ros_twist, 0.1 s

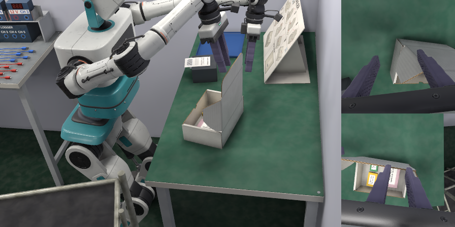R 541 -87 328, 21 -2 -98, -15 -99 -1, 30. L 585 130 196, -10 -25 -96, 17 -96 23, 78. Base. Camera 814 -1303 1118, -30 73 -61, 95 28 -12

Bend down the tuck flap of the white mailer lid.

right_twist: {linear: {x: 0.011, y: -0.004, z: -0.072}, angular: {x: 0.01, y: -0.01, z: -0.27}}
right_gripper: {position: 0.030}
left_twist: {linear: {x: 0.052, y: -0.017, z: -0.002}, angular: {x: -0.06, y: -0.06, z: -0.27}}
left_gripper: {position: 0.078}
cmd_vel: {linear: {x: 0.000, y: 0.000}, angular: {z: 0.00}}
